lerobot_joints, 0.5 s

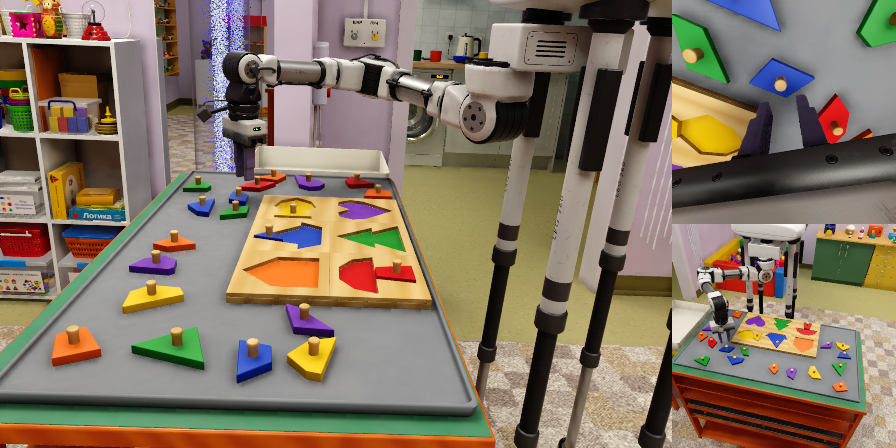R joints 57 96 -85 100 -84 94 5, 750 -64 70, 0 0 -100, 61 -79 0, 28. Torso joints 546. Base. Camera 566 1123 388, -2 -94 -34, -100 0 4
{"j1.pos": 57.2, "j2.pos": 95.7, "j3.pos": -85.1, "j4.pos": 99.6, "j5.pos": -83.6, "j6.pos": 94.3, "j7.pos": 5.2, "grip.pos": 25, "t1.pos": 546.4, "forward.pos": 0.0, "left.pos": 0.0, "turn_left.pos": 0.0}

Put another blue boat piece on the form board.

{"j1.pos": 54.7, "j2.pos": 93.7, "j3.pos": -87.8, "j4.pos": 97.6, "j5.pos": -86.1, "j6.pos": 92.0, "j7.pos": 5.4, "grip.pos": 25, "t1.pos": 546.4, "forward.pos": 0.0, "left.pos": 0.0, "turn_left.pos": 0.0}
